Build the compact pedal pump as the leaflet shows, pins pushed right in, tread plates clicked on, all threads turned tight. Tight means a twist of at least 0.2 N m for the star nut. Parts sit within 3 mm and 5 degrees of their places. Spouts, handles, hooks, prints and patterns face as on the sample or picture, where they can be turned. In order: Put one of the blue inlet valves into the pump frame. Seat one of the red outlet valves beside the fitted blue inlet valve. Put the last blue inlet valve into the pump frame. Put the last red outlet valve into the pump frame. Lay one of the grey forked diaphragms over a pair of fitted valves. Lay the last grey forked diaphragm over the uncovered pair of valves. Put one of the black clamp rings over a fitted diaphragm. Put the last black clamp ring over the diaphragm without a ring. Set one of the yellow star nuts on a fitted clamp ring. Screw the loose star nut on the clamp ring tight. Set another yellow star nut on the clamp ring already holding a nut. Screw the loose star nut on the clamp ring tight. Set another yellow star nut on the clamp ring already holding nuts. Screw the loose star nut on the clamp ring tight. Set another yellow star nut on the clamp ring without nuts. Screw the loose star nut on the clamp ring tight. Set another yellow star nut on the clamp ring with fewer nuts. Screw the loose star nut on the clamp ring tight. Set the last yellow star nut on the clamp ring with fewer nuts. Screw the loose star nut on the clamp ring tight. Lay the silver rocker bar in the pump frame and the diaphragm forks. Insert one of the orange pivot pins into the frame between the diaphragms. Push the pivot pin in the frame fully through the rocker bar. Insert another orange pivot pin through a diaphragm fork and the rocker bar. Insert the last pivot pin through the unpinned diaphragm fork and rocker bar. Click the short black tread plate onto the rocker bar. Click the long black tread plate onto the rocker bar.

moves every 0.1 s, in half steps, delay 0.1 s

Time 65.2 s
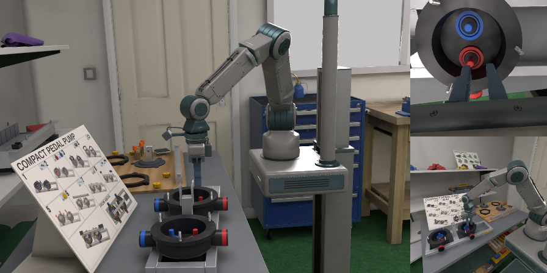C513 R491600565500600500500500600021e557496605

R461476604500500503500
R459482607500500503504
R460486608502500504500
R461490606502502504505e487480540
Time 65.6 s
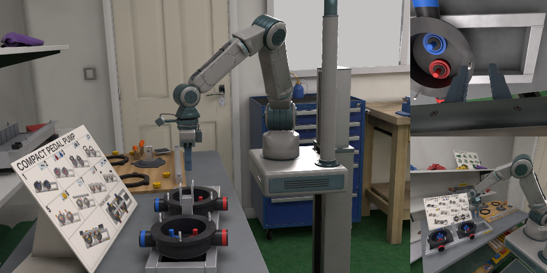C513 R483595586498600500499500600028e553489616

R460492608e485484536
R460494608500500503506e482486537
R460496608499500504500e479488537
R460498605499500504505
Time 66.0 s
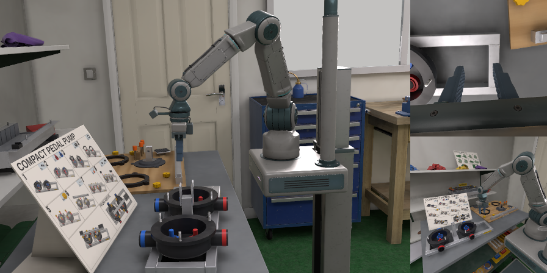C513 R475594608495600500500500600039e550486624

R460500608502500504500
R459502607502500504504
R460502608
R460504608500502503503
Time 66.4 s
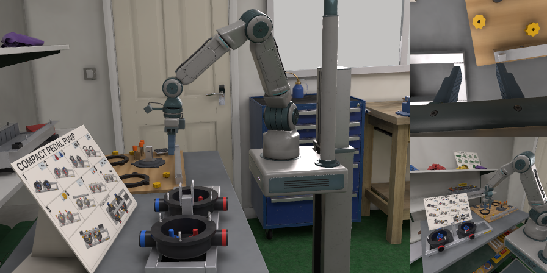C513 R467594630493600500500500600048e543486631

R460504608501500506500
R461504606501500506500e462508524
R461504606
R460508605500500503500
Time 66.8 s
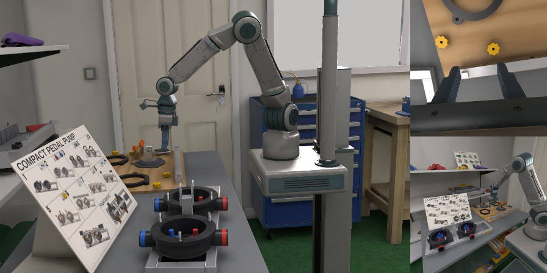C513 R459595652490599500500500600051e535487636

R460508608500500503500
R460508608501500506500
R461510606
R460510605
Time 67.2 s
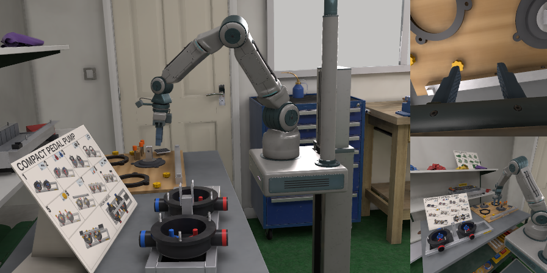C513 R451596674487599500500500600051e524491644

R461510606500502503500e446530542
R463512605499502504500e447532543
R466514597
R470514585500500503500
